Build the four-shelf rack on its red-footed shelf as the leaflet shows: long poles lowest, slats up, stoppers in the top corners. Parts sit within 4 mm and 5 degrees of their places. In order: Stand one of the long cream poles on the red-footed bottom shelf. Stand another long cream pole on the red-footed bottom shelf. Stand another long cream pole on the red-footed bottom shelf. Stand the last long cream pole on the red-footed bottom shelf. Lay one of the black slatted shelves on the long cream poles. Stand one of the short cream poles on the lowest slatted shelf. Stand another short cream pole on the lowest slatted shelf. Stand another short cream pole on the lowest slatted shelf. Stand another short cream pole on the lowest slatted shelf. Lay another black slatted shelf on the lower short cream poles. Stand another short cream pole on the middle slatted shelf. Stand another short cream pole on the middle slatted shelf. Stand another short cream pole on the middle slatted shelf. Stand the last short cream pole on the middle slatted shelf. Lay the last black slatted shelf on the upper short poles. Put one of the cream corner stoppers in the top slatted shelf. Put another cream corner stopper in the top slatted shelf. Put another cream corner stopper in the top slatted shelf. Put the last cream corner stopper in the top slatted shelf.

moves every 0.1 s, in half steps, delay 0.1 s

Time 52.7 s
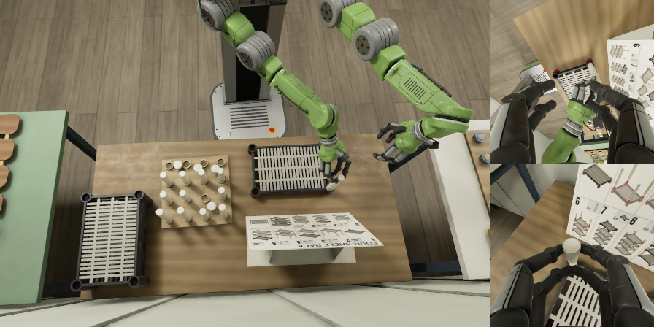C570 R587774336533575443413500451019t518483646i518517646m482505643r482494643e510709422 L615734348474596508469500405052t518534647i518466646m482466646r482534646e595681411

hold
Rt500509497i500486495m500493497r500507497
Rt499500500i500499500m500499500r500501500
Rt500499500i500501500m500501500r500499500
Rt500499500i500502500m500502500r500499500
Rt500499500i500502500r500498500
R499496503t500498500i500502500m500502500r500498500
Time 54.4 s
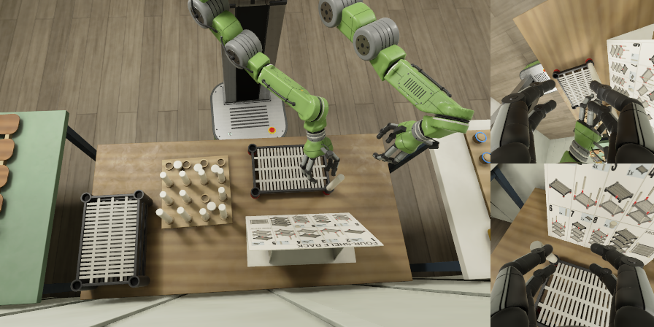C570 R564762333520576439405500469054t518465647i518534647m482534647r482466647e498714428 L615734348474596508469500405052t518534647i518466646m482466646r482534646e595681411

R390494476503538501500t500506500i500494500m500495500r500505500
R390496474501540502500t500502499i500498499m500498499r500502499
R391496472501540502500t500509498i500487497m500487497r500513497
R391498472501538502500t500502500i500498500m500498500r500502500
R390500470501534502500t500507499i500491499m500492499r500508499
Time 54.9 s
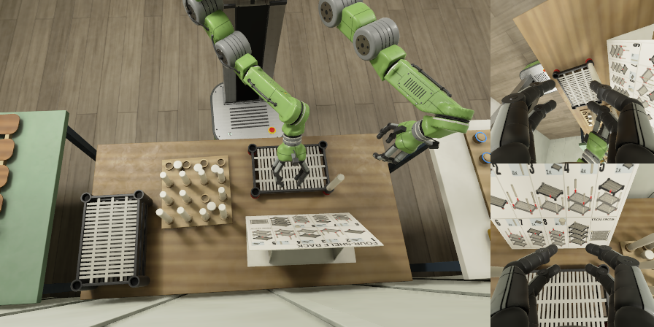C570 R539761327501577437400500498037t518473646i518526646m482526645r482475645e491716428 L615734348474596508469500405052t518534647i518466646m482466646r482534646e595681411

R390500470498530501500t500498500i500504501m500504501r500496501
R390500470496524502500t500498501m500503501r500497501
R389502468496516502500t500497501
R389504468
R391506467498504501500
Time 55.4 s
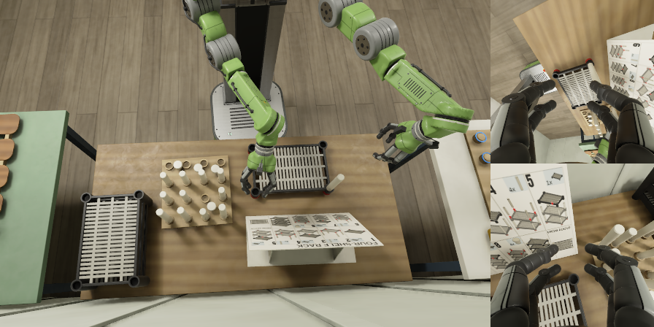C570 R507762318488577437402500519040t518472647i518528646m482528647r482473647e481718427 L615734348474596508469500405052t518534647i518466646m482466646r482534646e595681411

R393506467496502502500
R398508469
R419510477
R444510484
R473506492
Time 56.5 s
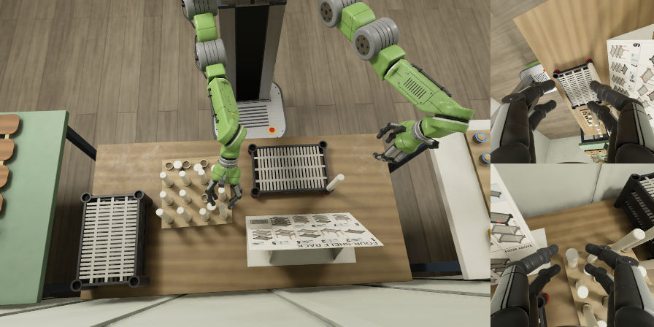C570 R484765310487576436402500520040t518472647i518528646m482528647r482472647e473719426 L615734348474596508469500405052t518534647i518466646m482466646r482534646e595681411

R498524501t500508498i500490498m500489497r500511497
R499540503t500503500i500498500m500497500r500502500
R499550503t500505499i500493499m500493499r500507499
R499542503t500513496i500482494m500482494r500517494
R499526503t500500501i500501501m500502501r500499501
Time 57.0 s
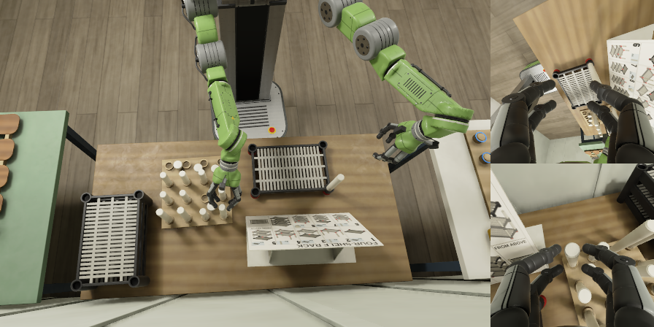C570 R484774310486576436402499520024t518480645i518519645m482518645r482482645e474721425 L615734348474596508469500405052t518534647i518466646m482466646r482534646e595681411

R499514503
R498514505i500505503m500505504r500495504
R498504501i500502501m500497501r500502501
Rm500495500
Rm500494500r500505500
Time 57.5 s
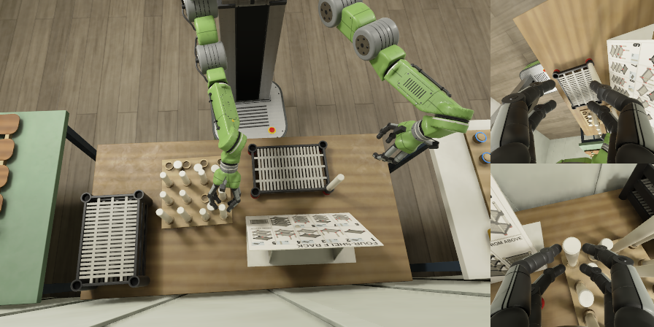C570 R484777310487576436402500520030t518477647i518523647m482517647r482482647e474722425 L615734348474596508469500405052t518534647i518466646m482466646r482534646e595681411

Rt500514495i500482493m500484493r500516493
Rt500504500i500497500m500498500r500502500
Rt500505500i500496501r500499501
R499494503t500508497i500488496m500492497r500507498
R499476503t500521490i500469484m500472484r500527485
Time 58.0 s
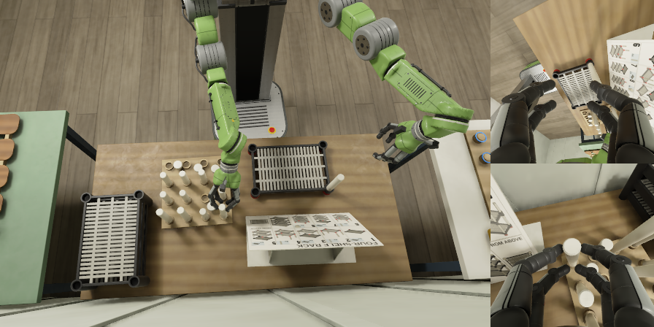C570 R484776310487576436402500520021t518482647i518519647m482511646r482488646e474722425 L615734348474596508469500405052t518534647i518466646m482466646r482534646e595681411

R499458503499500498500t500527485i500460475m500463475r500536476
R501448502t500524487i500465480m500473482r500527482
R508450508t500524488i500465481m500474484r500527483
R529456523500496500500i500466482r500526484
R553468539500494500500t500523489
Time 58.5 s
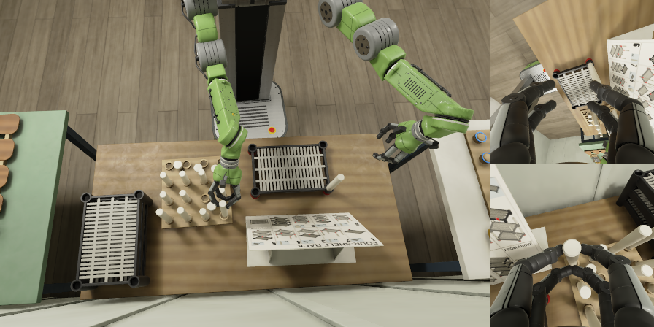C570 R487765312488575435402501519018t518483645i518517645m482504642r482494643e474720427 L615734348474596508469500405052t518534647i518466646m482466646r482534646e595681411

R574474552500488500500
R584480562500484500500
R589486567500480500500
R589490567500478500500t500522490m500475485r500526485
R589492567500476500500i500467483
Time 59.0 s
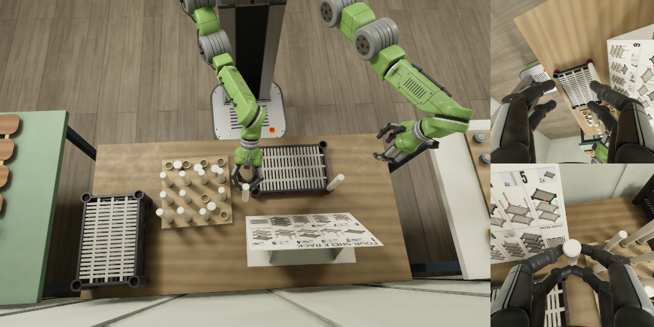C570 R506761325496575434400500507018t518483645i518517645m482504643r482494643e476722435 L615734348474596508469500405052t518534647i518466646m482466646r482534646e595681411

R587496568502474499500
R587498568502474499500i500468483m500476485r500525485
R587498568500472500500t500521490i500469484m500477486r500524485
R587498568500470500500
R587500568502470499500t500520491i500470485m500478487r500523487
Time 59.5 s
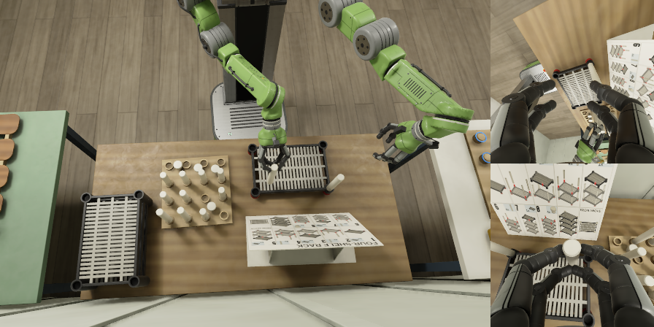C570 R530760342511575435401500483018t518483645i518517645m482504643r482494643e478723444 L615734348474596508469500405052t518534647i518466646m482466646r482534646e595681411

R587500568501472497500
R588502570501472497500
R586504570500472500500
R586504570500474500500
R585504569501476497500
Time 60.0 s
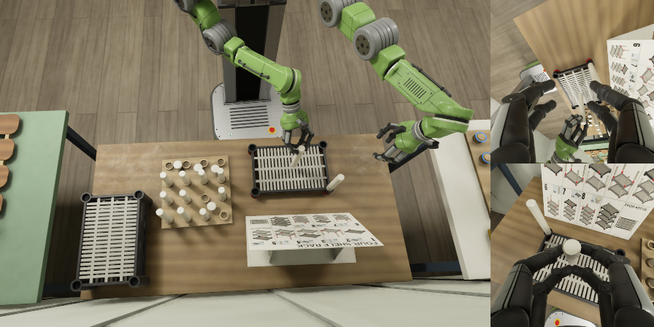C570 R556761362527576440409499458018t518483646i518517645m482504643r482494644e480724449 L615734348474596508469500405052t518534647i518466646m482466646r482534646e595681411

R585504569501476497500
R585508569500480500500
R583510569500482500500
R576510564501488497500
R562512554501494497500
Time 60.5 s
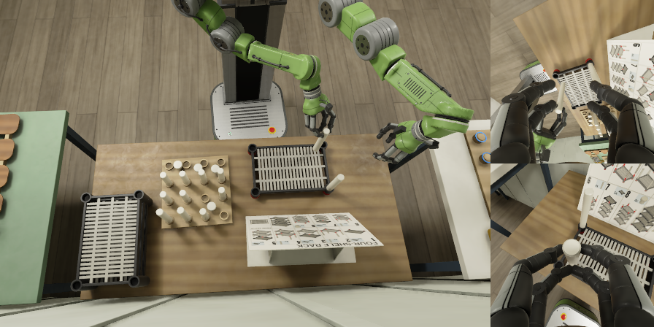C570 R576763378536576445417499444018t518483646i518517645m482504643r482494644e486723450 L615734348474596508469500405052t518534647i518466646m482466646r482534646e595681411

R541514535
R517516519
R503510507
hold
hold
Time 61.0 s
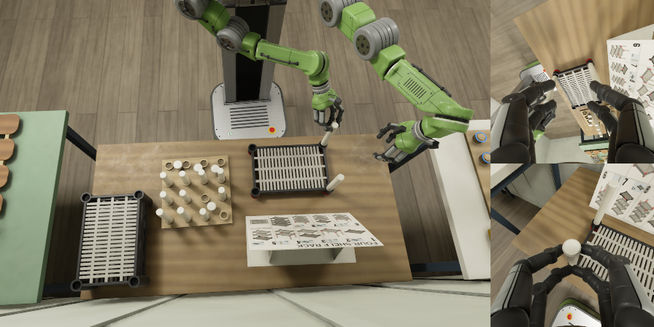C570 R584766384538576446418500443018t518483645i518517645m482504643r482494644e491723451 L615734348474596508469500405052t518534647i518466646m482466646r482534646e595681411

hold
R497504499
R497512499
R497522499
R497526499
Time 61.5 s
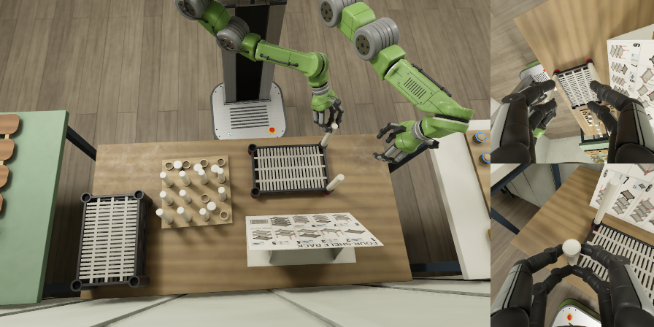C570 R584769383538576446418501443018t518483645i518517645m482504643r482494644e491724450 L615734348474596508469500405052t518534647i518466646m482466646r482534646e595681411

R498528501
R500524500
hold
R498502501
hold
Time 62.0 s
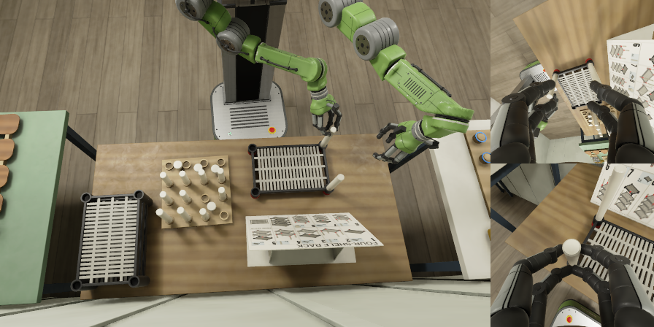C570 R585774383538575446418500443018t518483645i518517645m482504643r482494644e491725450 L615734348474596508469500405052t518534647i518466646m482466646r482534646e595681411

hold
R499500503499498503500t500510496i500484494m500489494r500512494
Rt499500500i500499500m500499500r500501500
Rt500499500i500501500m500501500r500499500
R496500502t500499500i500502500m500501500r500499500
Rt500499500i500502500m500501500r500498500
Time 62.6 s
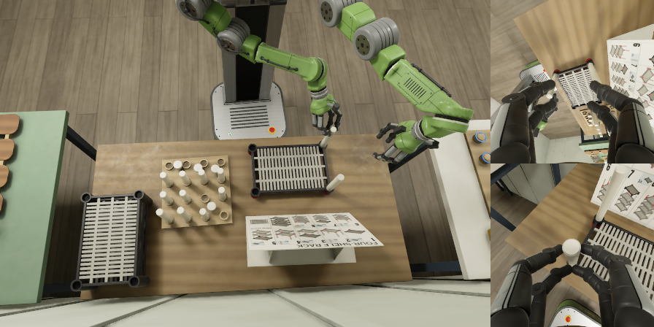C570 R585774383537576446418499442022t518481646i518519646m482506644r482492644e491725450 L615734348474596508469500405052t518534647i518466646m482466646r482534646e595681411

R498496501t500498500i500502500m500502500r500498500
R498476501t500490500i500509500m500514501r500486501
R498456501t500485500i500514500m500523502r500478501
R494450502t500483501i500517501m500526503r500475502
R487452499500502500500t500490500i500511500m500519501
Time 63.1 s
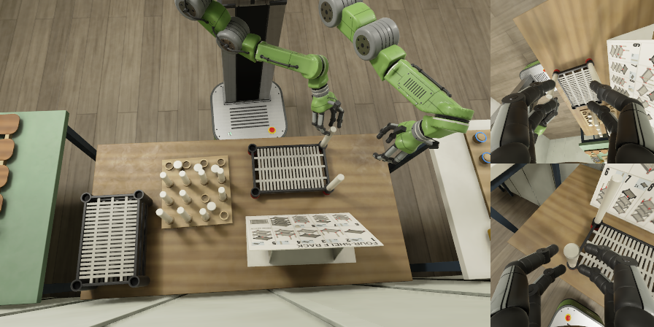C570 R584767383538576446418499442049t518467646i518532646m482525646r482474646e491723450 L615734348474596508469500405052t518534647i518466646m482466646r482534646e595681411

R460454493500504500500t500497501m500511501r500490501
R432456483500508500500t500504500i500496500m500497500r500504500
R410464470500512500500m500495500r500505500
R400470462500516500500t500505500m500495500
R397476456500518500500t500505500i500495500m500497500r500504500
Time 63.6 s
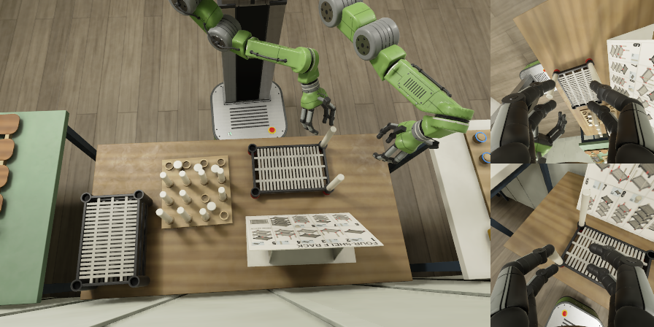C570 R569758378534576444415500447051t518466647i518533646m482531647r482469647e483723452 L615734348474596508469500405052t518534647i518466646m482466646r482534646e595681411

R396482454501520502500t500505500i500496500m500498500
R398488452501524502500t500507498i500490498m500489498r500511498
R399492449499526503500t500502500i500498500m500499500r500501500
R398494447499528503500
R400496446500528500500
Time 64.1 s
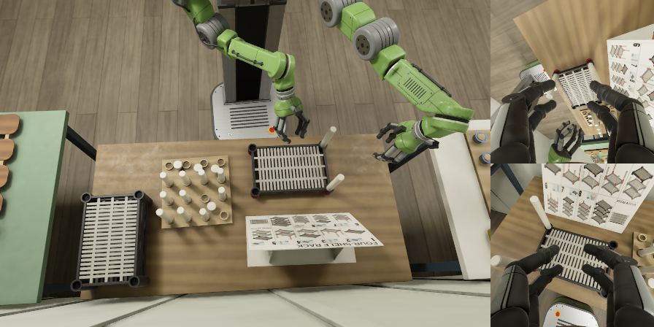C570 R543754366523576439406500465037t518473646i518526646m482524646r482476646e473723455 L615734348474596508469500405052t518534647i518466646m482466646r482534646e595681411

R399498445500528500500
R401500444500530500500
R400502442499530503500r500499500
R400504442499530503500
R402506441498530501500
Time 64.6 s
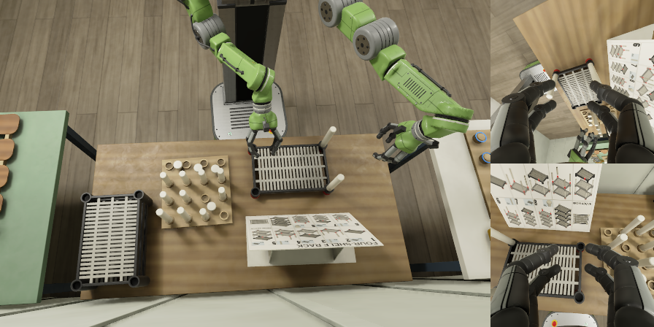C570 R517754351507576436401500489040t518472647i518528646m482528646r482473647e470724454 L615734348474596508469500405052t518534647i518466646m482466646r482534646e595681411

R402506441498530501500
R402508441498530501500
R403508439498530501500
R405508438498528501500
R405510438499526503500
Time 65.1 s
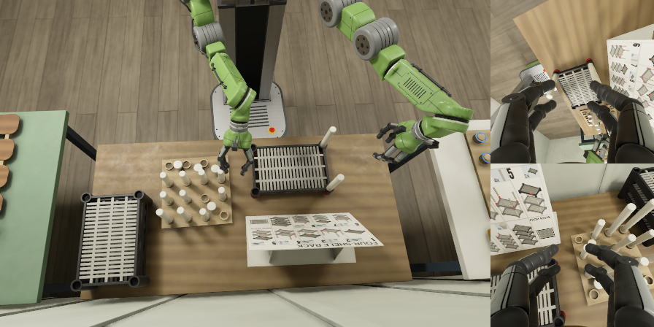C570 R489757334489576436401500517040t518472647i518528646m482528646r482472647e471724445 L615734348474596508469500405052t518534647i518466646m482466646r482534646e595681411

R405510438499524503500
R403512439498522501500
R405514438498520501500
R405514438498518501500
R407516439498516501500
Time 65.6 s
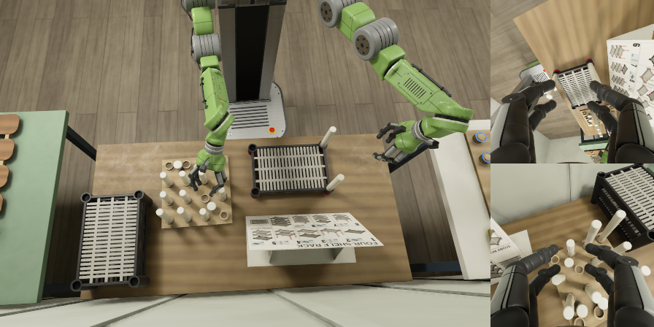C570 R464760317476576439406499535040t518472647i518528646m482528646r482472647e469722432 L615734348474596508469500405052t518534647i518466646m482466646r482534646e595681411

R411518442498512501500
R430516456
R453512470
R477506486
hold
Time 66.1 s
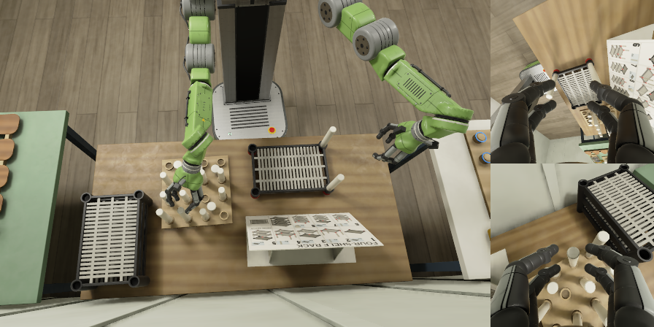C570 R449765307473576440408499540040t518472647i518528646m482528646r482472647e465719422 L615734348474596508469500405052t518534647i518466646m482466646r482534646e595681411

hold
R499498503
R498500501t500503500i500498500m500497500r500503500
R500512500t500504499i500495499m500495499r500505499
R501524502499500498500t500513496i500482495m500482495r500518495
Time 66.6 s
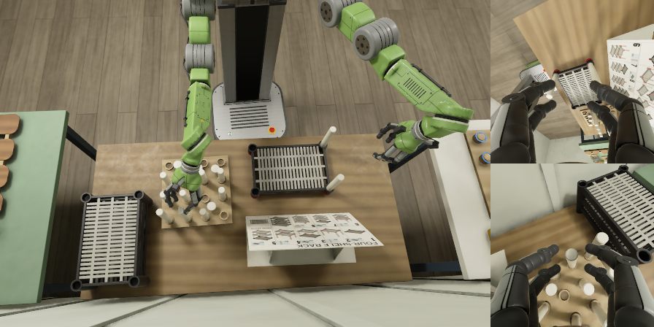C570 R448765307473575440408499540038t518473647i518527646m482527646r482473647e465719422 L615734348474596508469500405052t518534647i518466646m482466646r482534646e595681411

R502540504t500501500i500499500m500499500r500501500
R499548503t500509498i500489497m500488497r500512497
R501542502t500495502i500507503m500507503r500493503
R499528503
R499518503i500506502m500508502
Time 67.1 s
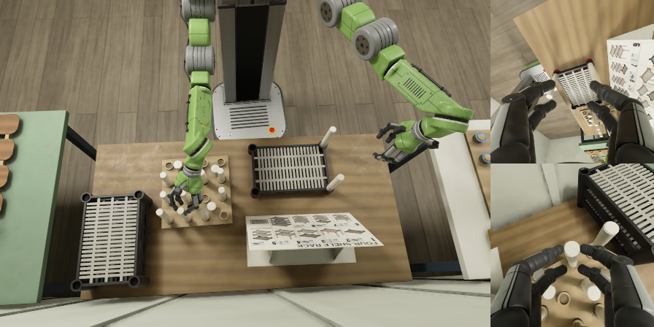C570 R449775307473575440408500540025t518479646i518520645m482518645r482482645e465721422 L615734348474596508469500405052t518534647i518466646m482466646r482534646e595681411

R498508501t500501501i500499501m500498501r500502501
Rt500505500i500495500m500495500r500505500
Rr500506500
R499498503t500505500i500494500m500494500r500506500
Rt500505500i500498500
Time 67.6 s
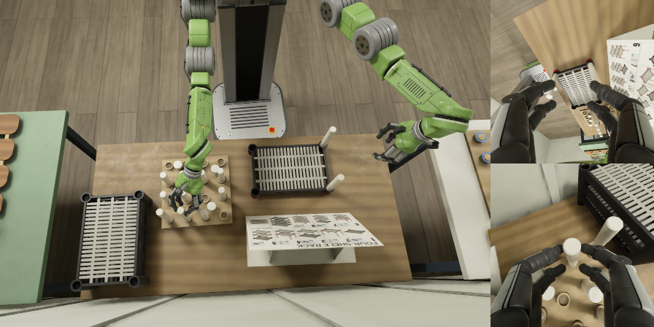C570 R449777307474575440408500540023t518481647i518520647m482518647r482482647e465722422 L615734348474596508469500405052t518534647i518466646m482466646r482534646e595681411

Rt500511496i500483493m500484493r500517493
Rt500522489i500466482m500470483r500531482
Rt500525486i500461477m500467479r500533479
Rt500522489i500466482m500479488r500521488
Rt500523489
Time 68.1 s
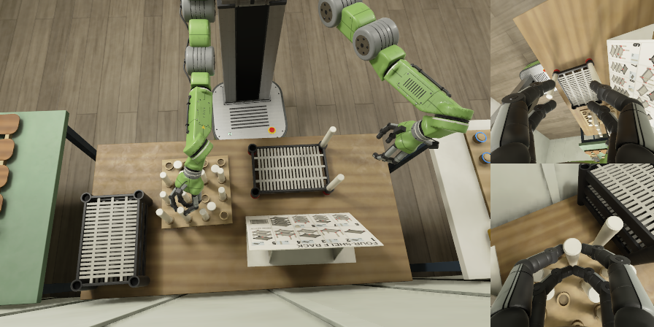C570 R449777307474575440408500540018t518484646i518518646m482505642r482495642e465722422 L615734348474596508469500405052t518534647i518466646m482466646r482534646e595681411

R501496502
Rt500522490i500466483
Rm500480489
Rt500521490i500467484r500520489
Rm500481490r500519489
R499488503t501521491i500468485r500518490
R499468503
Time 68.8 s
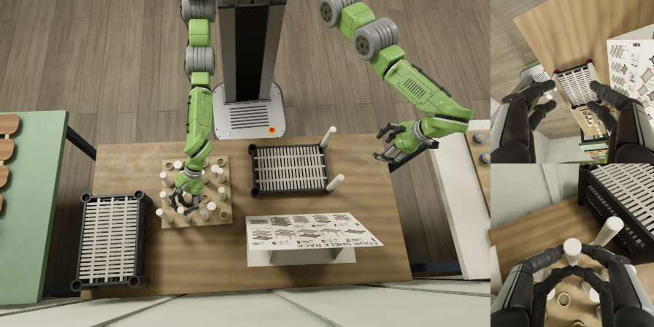C570 R449776307474575440408500540018t518484646i518518646m482505642r482495642e465722422 L615734348474596508469500405052t518534647i518466646m482466646r482534646e595681411

R500446504t500520491i500469485m500482490
R501426508i500470486m500483491r500517491
R511414517500498500500t500519491i500471486r500516491
R524410531500494500500t500519492m500484492r500516492
R536414546502488499500i500472487
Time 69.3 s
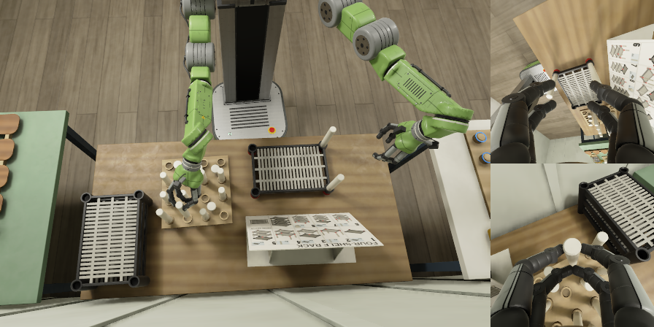C570 R452758310475575439408500538019t518483646i518518646m482505642r482495643e465719426 L615734348474596508469500405052t518534647i518466646m482466646r482534646e595681411

R548420552502484499500
R563432552502480499500t500518492m500485492r500515492
R573446550500476500500i500473488
R583458548500474500500i500474488m500486493r500514492
R588472546502474499500
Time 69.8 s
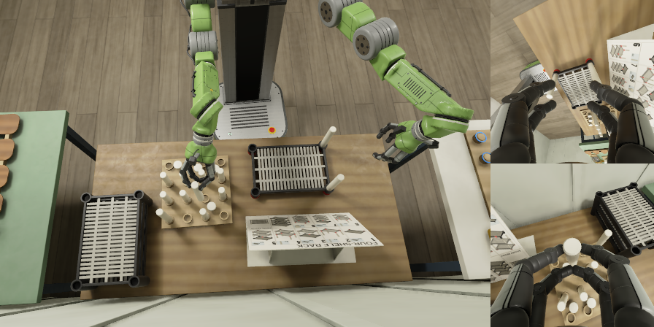C570 R469741322486575435402500521019t518483646i518518646m482506643r482495643e468719436 L615734348474596508469500405052t518534647i518466646m482466646r482534646e595681411

R596488542502472499500
R598504537502472499500
R597518531502474499500
R597530525500476500500
R592544518500478500500
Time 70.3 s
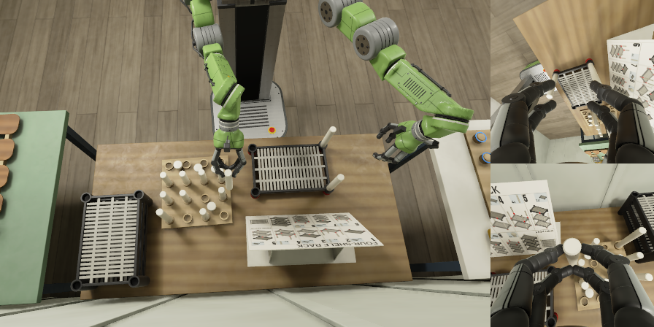C570 R492742330500576434400500500019t518483646i518518646m482506643r482495643e470720441 L615734348474596508469500405052t518534647i518466646m482466646r482534646e595681411

R586556514499480498500
R574568510501484497500
R560578510
R542578506499496498500
R521564504
